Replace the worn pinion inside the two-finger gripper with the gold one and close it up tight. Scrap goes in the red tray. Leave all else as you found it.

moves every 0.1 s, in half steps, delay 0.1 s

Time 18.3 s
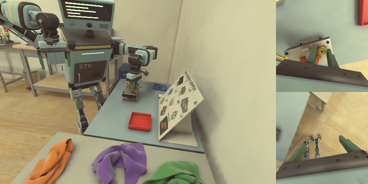C526 R399561436501600499420500441110e325500457 L500610479500600500439500420032e533556550

L500500500500614500500
L500500500500614500500e499500498
L500500500500614500500
L500500500500614500500
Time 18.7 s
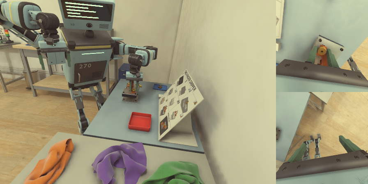C526 R399561436501600499420500441110e325500457 L500610479500600500400500504032e533556550

L500502500500564500485
L502500499500472500500e500494500
L500500500500408500500
L500498500500388500500
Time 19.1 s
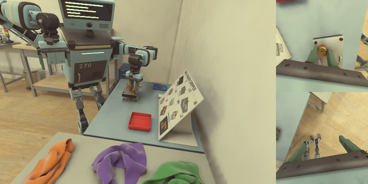C526 R399561436500600499420500441110e325500457 L500610479500600500412500548032e533556550

L500500500500386500500e500496500
L500500500500386500500
L500500500500386500500
L500500500500388500500e500498500
